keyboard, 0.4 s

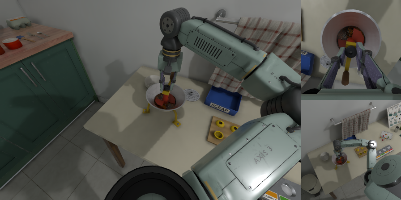R 73 367 424, 0 100 0, -98 0 22, 26. Base. Camera 555, 0 74 68, 100 0 0

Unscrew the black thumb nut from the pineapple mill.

> a1 f1 q47 x6
